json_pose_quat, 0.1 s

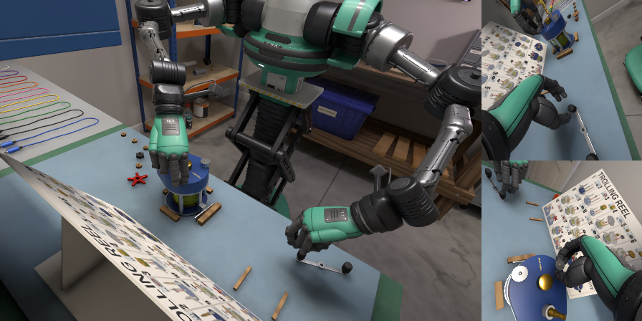R 564 47 147, 1 1 -100, 67 74 1, 16, tips 13 31 124, 23 63 125, 6 62 124, -10 40 61, -21 40 55. L 487 350 83, 0 -3 -100, -35 94 -3, 31, tips 15 -24 124, 24 -70 126, 6 -70 125, -10 -40 66, -22 -39 59. Base. Camera 857 358 525, -70 -38 -60, -56 82 12
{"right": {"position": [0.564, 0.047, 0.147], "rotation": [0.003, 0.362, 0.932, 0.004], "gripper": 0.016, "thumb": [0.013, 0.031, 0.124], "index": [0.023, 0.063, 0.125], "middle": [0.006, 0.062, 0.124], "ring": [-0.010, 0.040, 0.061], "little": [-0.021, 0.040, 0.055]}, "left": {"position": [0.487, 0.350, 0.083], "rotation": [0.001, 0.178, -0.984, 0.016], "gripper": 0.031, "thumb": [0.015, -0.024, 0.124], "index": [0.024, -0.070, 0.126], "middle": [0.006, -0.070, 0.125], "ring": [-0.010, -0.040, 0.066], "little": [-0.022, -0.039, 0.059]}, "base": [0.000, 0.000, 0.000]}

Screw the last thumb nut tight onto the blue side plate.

{"right": {"position": [0.565, 0.048, 0.148], "rotation": [0.007, 0.535, 0.845, 0.006], "gripper": 0.002, "thumb": [0.016, 0.042, 0.121], "index": [0.022, 0.057, 0.123], "middle": [0.006, 0.058, 0.123], "ring": [-0.010, 0.040, 0.059], "little": [-0.021, 0.040, 0.054]}, "left": {"thumb": [0.015, -0.023, 0.124], "little": [-0.021, -0.039, 0.059]}}
